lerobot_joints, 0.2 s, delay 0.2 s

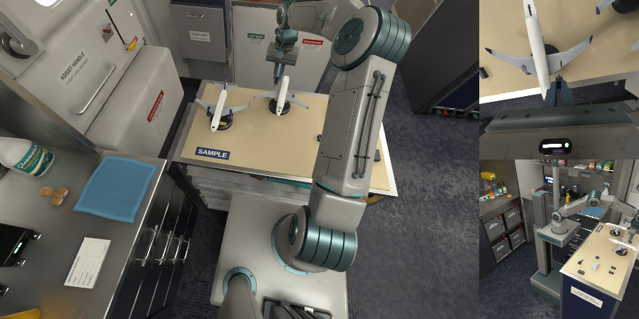R joints 4 48 29 71 -23 66 31, 674 133 143, -1 1 -100, 9 100 0, 9. Torso joints 578. Base. Camera -14 163 689, 45 9 -89, 19 -98 0
{"j1.pos": 3.6, "j2.pos": 48.5, "j3.pos": 28.5, "j4.pos": 70.7, "j5.pos": -22.5, "j6.pos": 66.5, "j7.pos": 30.8, "grip.pos": 8, "t1.pos": 577.8, "forward.pos": 0.0, "left.pos": 0.0, "turn_left.pos": 0.0}

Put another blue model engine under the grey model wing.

{"j1.pos": 2.4, "j2.pos": 51.7, "j3.pos": 27.2, "j4.pos": 71.3, "j5.pos": -23.5, "j6.pos": 62.3, "j7.pos": 31.3, "grip.pos": 6, "t1.pos": 577.8, "forward.pos": 0.0, "left.pos": 0.0, "turn_left.pos": 0.0}
